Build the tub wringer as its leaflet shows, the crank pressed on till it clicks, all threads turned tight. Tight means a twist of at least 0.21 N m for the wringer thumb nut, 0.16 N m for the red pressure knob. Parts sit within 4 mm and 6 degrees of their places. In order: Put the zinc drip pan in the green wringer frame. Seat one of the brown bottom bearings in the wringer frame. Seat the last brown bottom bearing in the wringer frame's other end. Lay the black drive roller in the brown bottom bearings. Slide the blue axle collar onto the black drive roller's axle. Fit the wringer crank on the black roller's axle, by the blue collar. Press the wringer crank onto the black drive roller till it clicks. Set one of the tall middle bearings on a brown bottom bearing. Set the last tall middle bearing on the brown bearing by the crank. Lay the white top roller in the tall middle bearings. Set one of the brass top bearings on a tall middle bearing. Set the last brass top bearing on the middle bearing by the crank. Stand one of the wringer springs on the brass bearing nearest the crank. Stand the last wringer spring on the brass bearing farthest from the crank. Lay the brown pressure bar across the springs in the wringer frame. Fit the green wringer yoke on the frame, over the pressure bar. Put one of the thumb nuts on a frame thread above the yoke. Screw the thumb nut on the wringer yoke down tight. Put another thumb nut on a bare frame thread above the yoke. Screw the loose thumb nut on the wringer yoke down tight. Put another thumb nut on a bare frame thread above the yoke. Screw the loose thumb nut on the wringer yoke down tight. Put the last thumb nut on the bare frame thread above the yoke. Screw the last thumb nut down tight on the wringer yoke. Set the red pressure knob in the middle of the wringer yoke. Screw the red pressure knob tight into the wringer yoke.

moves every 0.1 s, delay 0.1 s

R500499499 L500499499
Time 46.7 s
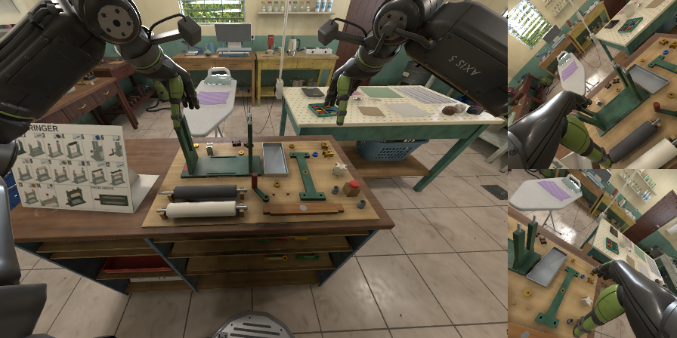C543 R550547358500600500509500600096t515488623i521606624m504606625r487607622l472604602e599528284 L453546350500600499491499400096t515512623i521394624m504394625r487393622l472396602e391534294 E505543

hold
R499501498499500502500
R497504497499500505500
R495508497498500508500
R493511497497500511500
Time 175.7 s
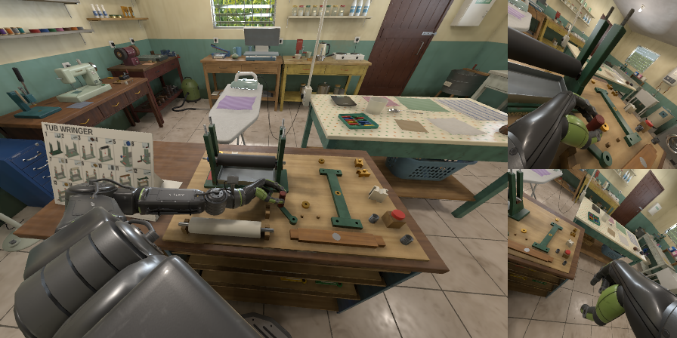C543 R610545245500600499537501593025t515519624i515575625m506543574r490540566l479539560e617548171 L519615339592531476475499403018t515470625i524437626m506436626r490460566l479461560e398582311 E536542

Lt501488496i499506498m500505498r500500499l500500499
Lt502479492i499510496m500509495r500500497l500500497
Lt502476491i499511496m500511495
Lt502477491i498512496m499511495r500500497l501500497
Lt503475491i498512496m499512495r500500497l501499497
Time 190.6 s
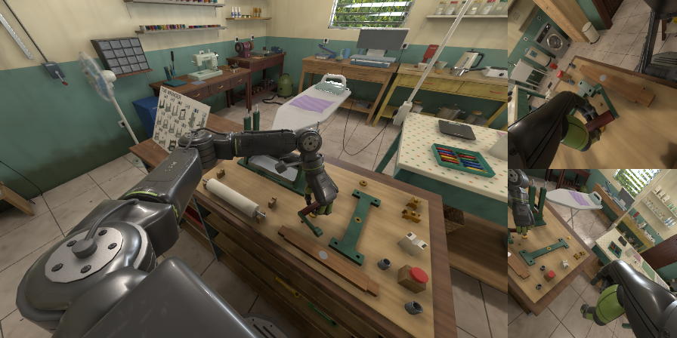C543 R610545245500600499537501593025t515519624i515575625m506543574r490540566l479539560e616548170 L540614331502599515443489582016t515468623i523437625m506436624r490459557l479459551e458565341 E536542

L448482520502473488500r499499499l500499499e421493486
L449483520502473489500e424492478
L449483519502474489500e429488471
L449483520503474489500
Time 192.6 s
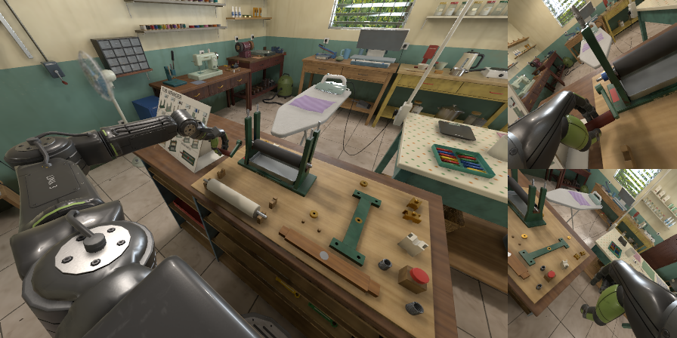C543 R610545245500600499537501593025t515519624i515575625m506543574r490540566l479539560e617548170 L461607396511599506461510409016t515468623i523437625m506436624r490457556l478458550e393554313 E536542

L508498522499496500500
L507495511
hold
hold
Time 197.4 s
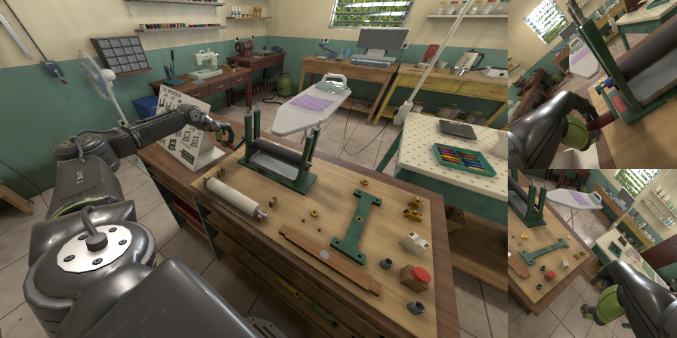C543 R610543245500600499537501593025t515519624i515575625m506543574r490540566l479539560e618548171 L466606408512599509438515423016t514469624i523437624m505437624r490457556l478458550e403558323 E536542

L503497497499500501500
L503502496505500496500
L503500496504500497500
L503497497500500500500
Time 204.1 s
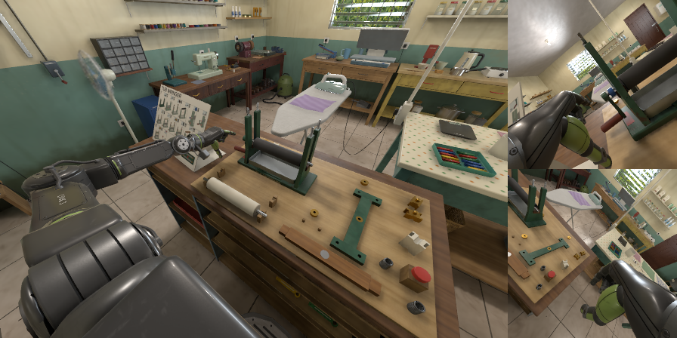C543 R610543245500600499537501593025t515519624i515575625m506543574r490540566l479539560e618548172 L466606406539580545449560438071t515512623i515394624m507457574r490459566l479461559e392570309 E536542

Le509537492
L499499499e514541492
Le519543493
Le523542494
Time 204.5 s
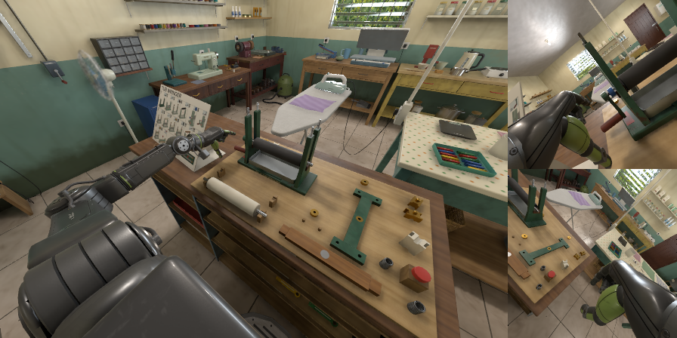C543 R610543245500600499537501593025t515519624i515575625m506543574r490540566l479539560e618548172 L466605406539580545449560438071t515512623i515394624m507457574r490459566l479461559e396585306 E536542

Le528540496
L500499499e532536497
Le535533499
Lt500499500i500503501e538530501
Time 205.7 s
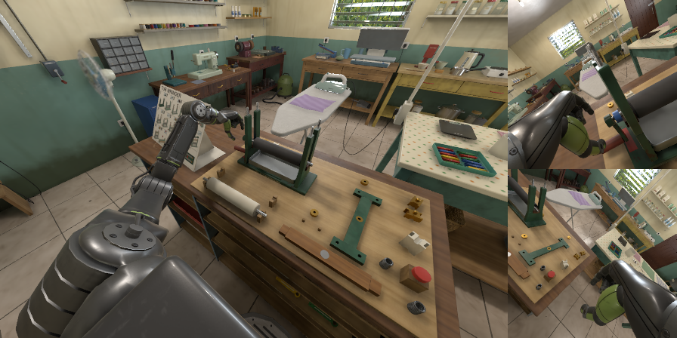C543 R610543245500600499537501593025t515519624i515575625m506543574r490540566l479539560e618548172 L479594414530594516445531422032t515486624i515422626m507457574r490459566l479461559e426590326 E536542

Lt500491500i500513500
L499499498500500500500t500491500i501512500
Lt500490500i501507500
Lt500499499i500504499
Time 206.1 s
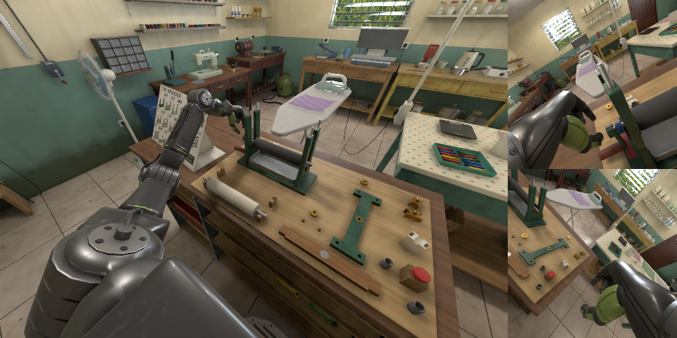C543 R610543245500600499537501593025t515519624i515575625m506543574r490540566l479539560e617548171 L482591416528595510446525420013t515475625i515437626m507457574r490459566l479461559e430585331 E536542

Lt501490497i502512496m500500499r500500499l500500499
L501501499t500496500i500501500m499500500r500501500l500500501
L500509499t500498501
L499518499t500500502i499494502m500500501r500500501
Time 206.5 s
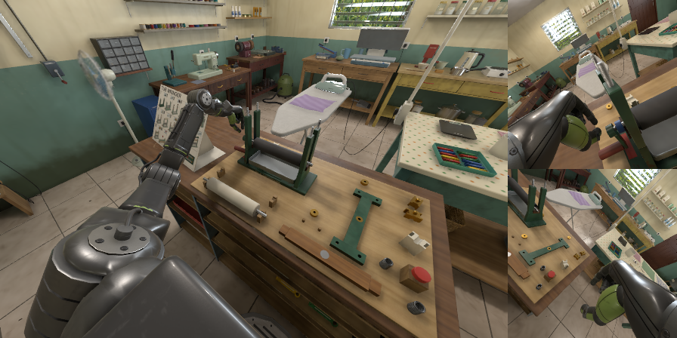C543 R610543245500600499537501593025t515519624i515575625m506543574r490540566l479539560e617548171 L482591416528595510446525420000t516466623i517447624m506457574r490460565l478461559e430585331 E536542

L499522499t500494498i500505498m500500499r500500499l501500499
L500520499t500498500i500499500m501500500r500499500l501500500
L502512498
L503503497m500500501r500500501
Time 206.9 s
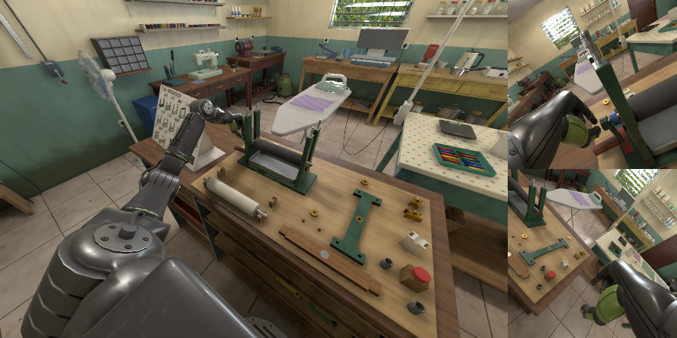C543 R610543245500600499537501593025t515519624i515575625m506543574r490540566l479539560e617548172 L482600416528595510445525420000t516463623i516445624m506456574r490460565l479461559e429589328 E536542

L504498496
L504498495
L505498495
L505499495
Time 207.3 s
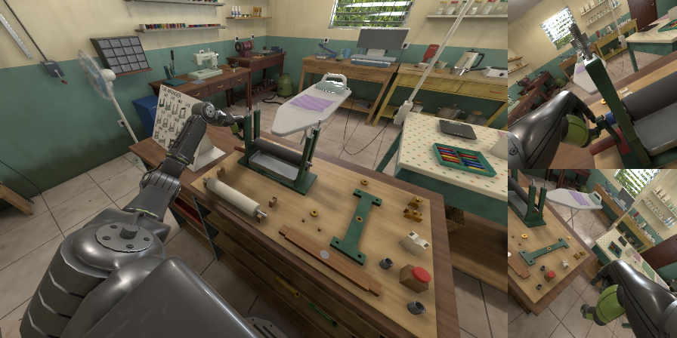C543 R610543245500600499537501593025t515519624i515575625m506543574r490540566l479539560e617548171 L483601415528595511446525420001t515465625i516441625m506456575r490460566l479461560e429590328 E536542

L506499495i499500500
L507499494
L508499493499500500500t502501500
L509499492t503501500
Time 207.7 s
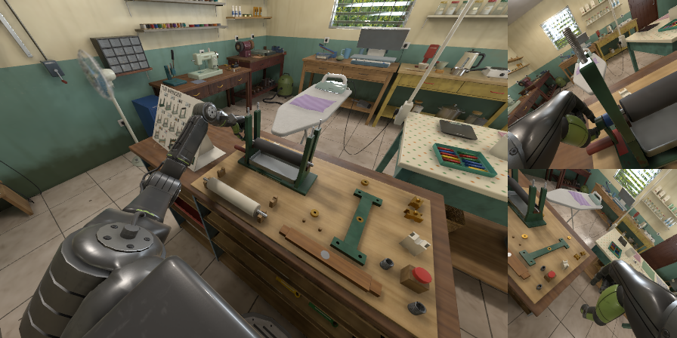C543 R610543245500600499537501593025t515519624i515575625m506543574r490540566l479539560e618548171 L485601414528595511446525420001t513465624i516441626m506456575r490460566l479461560e430591327 E536542

L511499491t504502500
L512499491t505502500
L511499491t506502501
Li500505499
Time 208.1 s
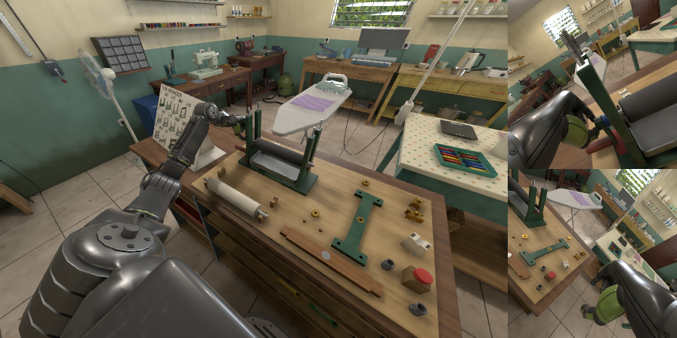C543 R610543245500600499537501593025t515519624i515575625m506543574r490540566l479539560e618548170 L486600413527596511447525419003t511465624i515438626m506456575r490460566l479461560e430591326 E536542

Lt513500501i501506498
Lt516500501
Lt518499501i501506498
L503500497t519499501i501507498
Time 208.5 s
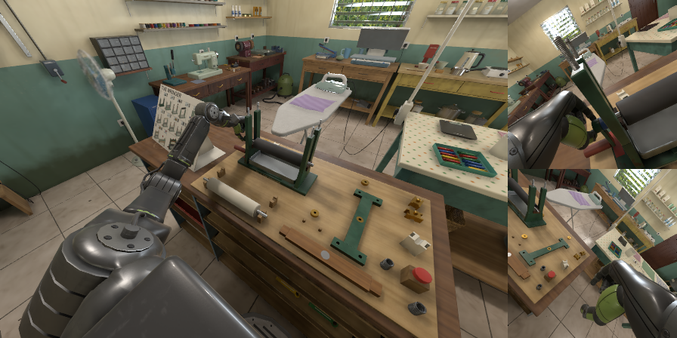C543 R610543245500600499537501593025t515519624i515575625m506543574r490540566l479539560e618548171 L487600412527596511446525419004t506466623i515438626m506456575r490460566l479461560e430591327 E536542

L499500500t515498501
L495500502t511499501i500504499
L493500503t507503500i500498499
L496500502t502510500i499489500
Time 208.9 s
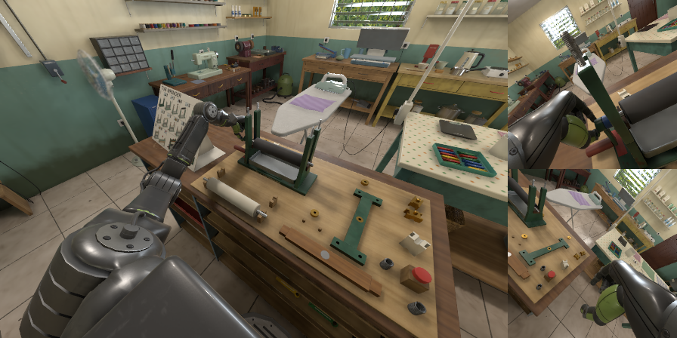C543 R610543245500600499537501593025t515519624i515575625m506543574r490540566l479539560e618548171 L485600414528596510446524420004t513467625i516440625m506456575r490460566l479461560e430591327 E536542

L498499501t500512500
Lt499511500
Lt500504500i500497500
Lt500500499
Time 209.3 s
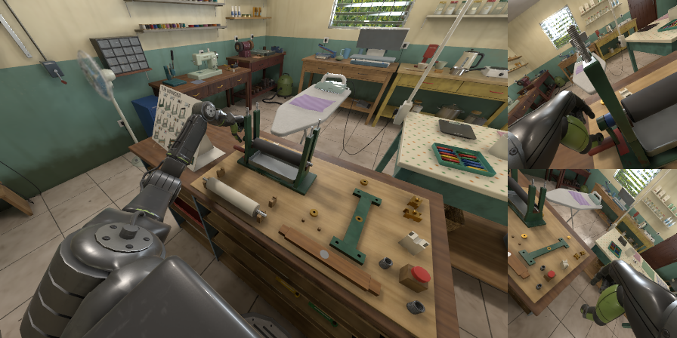C543 R610543245500600499537501593025t515519624i515575625m506543574r490540566l479539560e617548172 L483601415528595510446524420020t515478625i515430625m506456575r490460566l479461560e429590328 E536542

L500499499t500499500
L504499496t500499500
L508499493
L508499492
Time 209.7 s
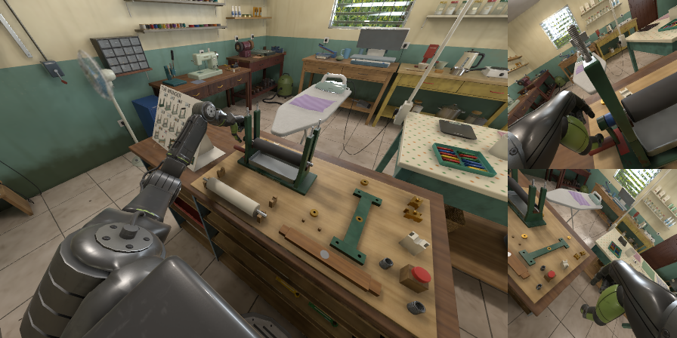C543 R610543245500600499537501593025t515519624i515575625m506543574r490540566l479539560e617548172 L484601415528595510446524419021t515478624i515429625m506456575r490460566l479461560e430590328 E536542

L507499493
L504499496
hold
hold
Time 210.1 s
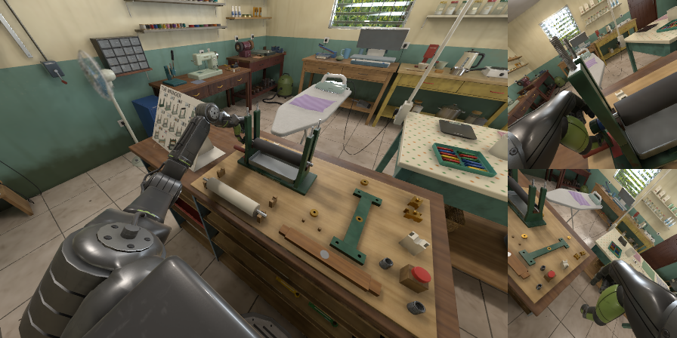C543 R610543245500600499537501593025t515519624i515575625m506543574r490540566l479539560e617548172 L487601412528596510446524419020t515478624i515429625m506456575r490460566l479461560e430592327 E536542

Lt500494500i500506500
Lt500497500i500504500
Lt501485496i502515496m500500498r500500498l500499498
Lt500501500i500505500m500500499r500500499l500499500
Lt500502500r500500501
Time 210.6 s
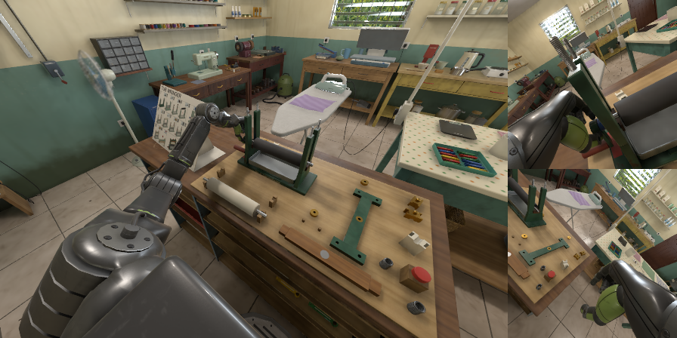C543 R610543245500600499537501593025t515519624i515575625m506543574r490540566l479539560e617548172 L487601412528596510446524419012t515473624i516436625m506457574r490460566l479461560e430592327 E536542

Lt501490498i501508498r500500499l500500499
Lt503474492i504522491m500500497r500500497l500500497
Lt504464485i506531484
Lm500500497r500500497l501500497
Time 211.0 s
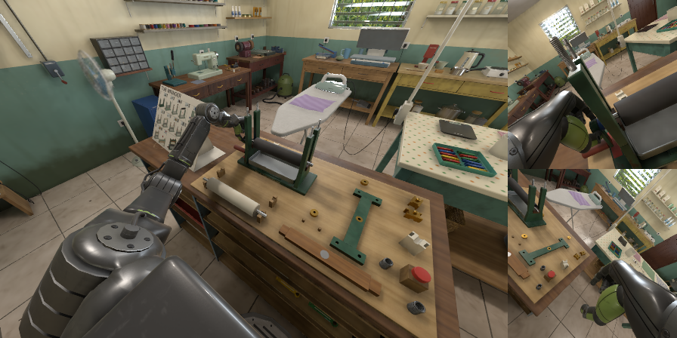C543 R610543245500600499537501593025t515519624i515575625m506543574r490540566l479539560e617548172 L487601412528595510446524419010t515472624i516438625m506456573r490460564l479460558e430592327 E536542

L499498500497500502500t504465485i506532484m500500497r500500497
L498498502496500503500m500500497l501499498
L496499502502500499500i506532484m500500497r500500497l500500498
L494499500509500494500t504467486i506530486m500500497l500500498
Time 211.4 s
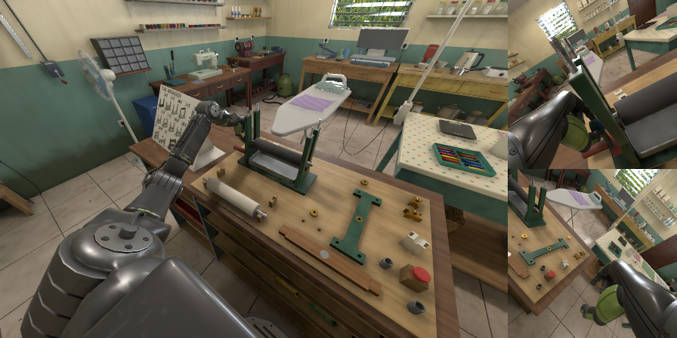C543 R610543245500600499537501593025t515519624i515575625m506543574r490540566l479539560e617548172 L487601413526596507445520419008t515471624i515439624m507456569r490460561l479460555e431590329 E536542

L494499501505500496500t503468487i505528487m500500497r500499497l500500498
L495498502498500501500t503470488i505527488m500500497l500499498
L496498503497499503500t502471489i504527488
Lt502473490i504526489m500499498r499499499l500499499
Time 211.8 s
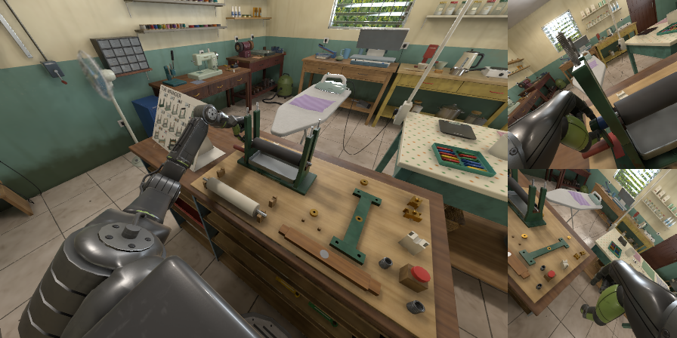C543 R610543245500600499537501593025t515519624i515575625m506543574r490540566l479539560e617548172 L486601413529595511446526420008t516470624i516438625m507456565r490459558l479460552e429592327 E536542

Li504525489l500499499
L497499500500500500500t502473490r500499499
Lr500499499
L500498498502500499500t501472489i501527487r500498499
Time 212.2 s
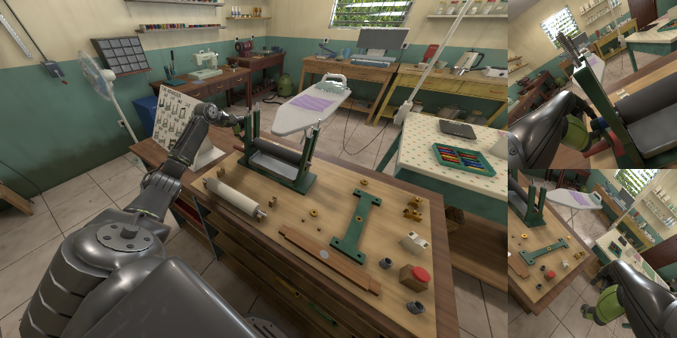C543 R610543245500600499537501593025t515519624i515575625m506543574r490540566l479539560e617548172 L486601413528596510446524420009t517471624i520438625m507455563r490458557l478458551e429591328 E536542

L502498496503500497500t501470488i501528486
L502498496503501497500
L502499496503501497500t502477492i503522491
L502499497502500498500t502492498i502508498
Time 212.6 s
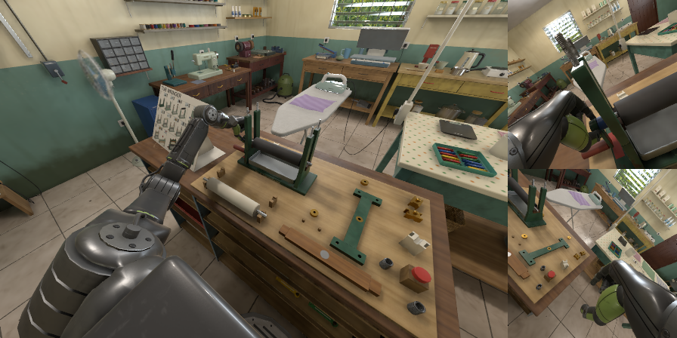C543 R610543245500600499537501593025t515519624i515575625m506543574r490540566l479539560e617548171 L486601413530594513446528421009t515470624i515438625m507455563r490457556l478458551e429593326 E536542

L501498497501500499500t502501500i501499500
L501498498t502503500i501497500
Lt501505500i501496500
Lt500507500i500493500m500501505r500501502l500502504
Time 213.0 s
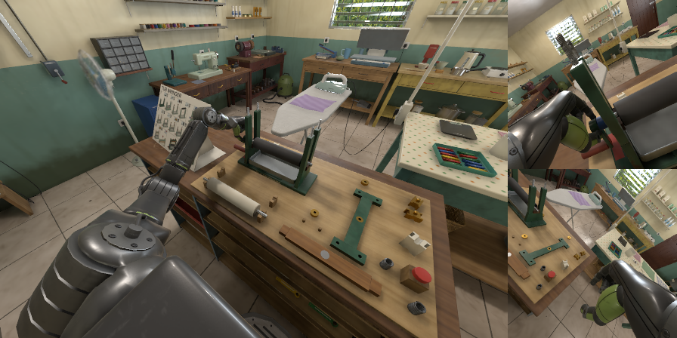C543 R610543245500600499537501593025t515519624i515575625m506543574r490540566l479539560e618548171 L487600412532593515447531421012t515473624i516435625m507455563r490457556l478458551e428594325 E536542

Li499495500m500502507r500502506l500501503
Lt500502500m500502507r500502504l501502506
Li499499500m500500506r500502506l500500503
Lr500501505l500500503
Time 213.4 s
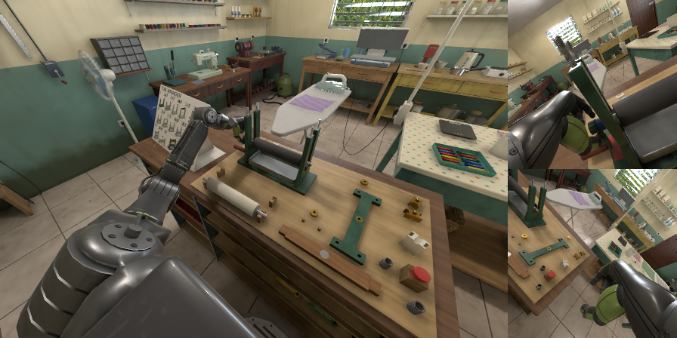C543 R610543245500600499537501593025t515519624i515575625m506543574r490540566l479539560e617548172 L487600412532593515447531421020t515479624i516429625m507457569r490459560l478460555e428594325 E536542

L500499499t499499500m500499503l500500502
Lr500500502
Lr500500501
Ll501500501
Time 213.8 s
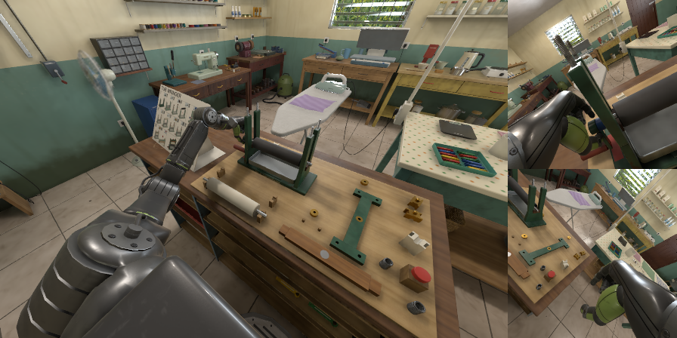C543 R610543245500600499537501593025t515519624i515575625m506543574r490540566l479539560e617548172 L487600412532593515447531421020t515478624i515429625m507457574r490460565l478460558e428594325 E536542

hold
hold
Ll500501501
L499497499t500501500i499499500
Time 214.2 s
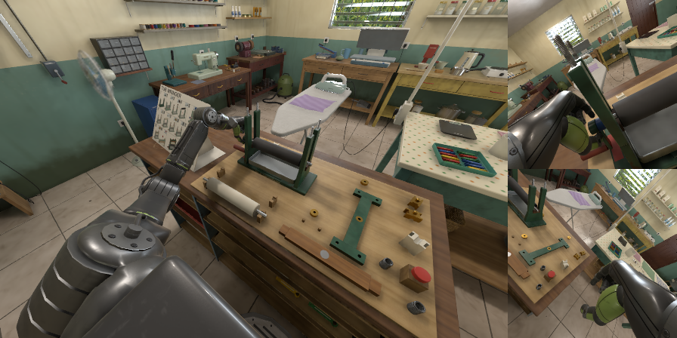C543 R610543245500600499537501593025t515519624i515575625m506543574r490540566l479539560e617548172 L487600412532593515447531421020t515477624i515429625m507457574r490460566l479460559e428594325 E536542

L499488500499500501500
L498478501497500502500i500499500
L498473502496500503500
L498474502497500503500
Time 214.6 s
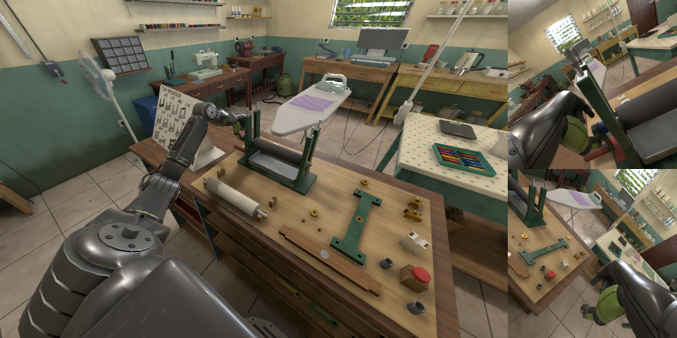C543 R610543245500600499537501593025t515519624i515575625m506543574r490540566l479539560e617548172 L487596413531594513446528421021t515478624i515428625m507456574r490460566l479461560e429591327 E536542

L498483500498500502500
hold
hold
hold
